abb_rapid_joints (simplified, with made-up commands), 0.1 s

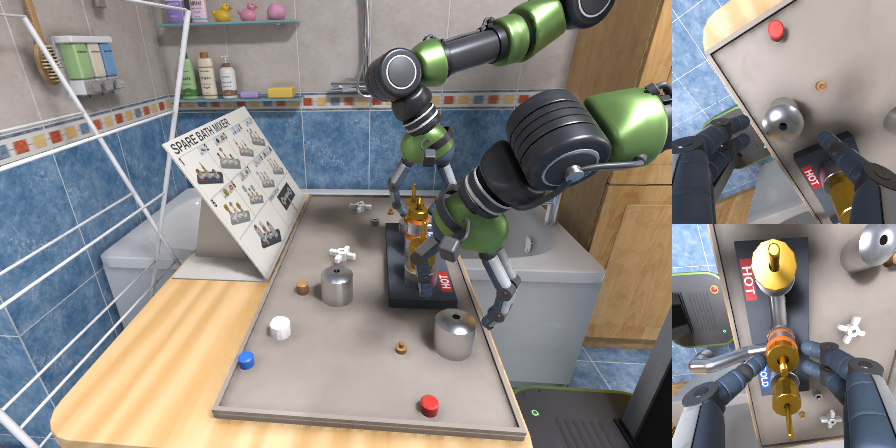R joints -23 30 47 13 -111 23, 530 -7 130, 6 0 -100, 100 3 6, 37, tips 0 -27 145, 12 27 146, -12 26 146. L joints 6 -3 85 30 -53 130, 495 221 92, 0 0 -100, 85 -53 0, 74, tips 0 46 145, 12 -45 146, -12 -45 147. Torso joints 832. Base. Camera 606 650 406, 11 -90 -43, -99 -11 -3
T_ROB_R: MoveAbsJ [-23.1,30.2,47.2,13.5,-111.1,22.7], v10, fine, tool0;
T_ROB_R: g_MoveTo 36.8;
T_ROB_R: Set_thumb [0.0,-27.3,144.6];
T_ROB_R: Set_index [11.5,26.7,146.0];
T_ROB_R: Set_middle [-11.5,26.5,145.9];
T_ROB_L: MoveAbsJ [6.1,-2.7,85.3,30.2,-53.0,129.5], v10, fine, tool0;
T_ROB_L: g_MoveTo 73.7;
T_ROB_L: Set_thumb [0.0,46.0,145.3];
T_ROB_L: Set_index [11.5,-45.0,146.2];
T_ROB_L: Set_middle [-11.5,-44.8,146.6];
Set_torso [832.3];
Set_base [0.0,0.0,0.0];

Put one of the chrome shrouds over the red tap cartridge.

T_ROB_R: MoveAbsJ [-27.5,31.1,45.9,-10.7,-112.4,-17.1], v1000, fine, tool0;
T_ROB_R: g_MoveTo 36.2;
T_ROB_R: Set_thumb [0.0,-27.5,144.3];
T_ROB_R: Set_index [11.5,26.5,145.9];
T_ROB_R: Set_middle [-11.5,26.2,145.9];
T_ROB_L: Set_thumb [0.0,46.1,144.8];
T_ROB_L: Set_index [11.5,-45.4,146.1];
T_ROB_L: Set_middle [-11.5,-45.5,146.4];
